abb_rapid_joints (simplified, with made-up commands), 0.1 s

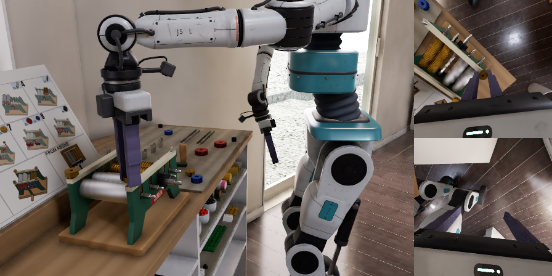R joints 55 57 -124 104 -111 40 -129, 163 -278 616, -30 14 -94, 4 -99 -16, 128. L joints 65 68 -62 55 80 -89 -154, 457 621 896, 0 0 -100, -67 75 0, 26. Torso joints 388. Base. Camera 215 1255 1175, 14 -94 -30, -99 -14 -2
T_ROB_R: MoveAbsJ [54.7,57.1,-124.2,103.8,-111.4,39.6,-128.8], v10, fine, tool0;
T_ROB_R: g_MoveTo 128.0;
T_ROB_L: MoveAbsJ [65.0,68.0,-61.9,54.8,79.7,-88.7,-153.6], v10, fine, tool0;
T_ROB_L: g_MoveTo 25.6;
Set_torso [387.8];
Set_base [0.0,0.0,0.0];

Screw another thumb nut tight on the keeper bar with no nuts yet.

T_ROB_L: MoveAbsJ [64.8,68.0,-61.7,54.9,79.6,-88.6,-163.4], v10, fine, tool0;
T_ROB_L: g_MoveTo 40.6;
Set_base [0.0,-0.1,0.0];
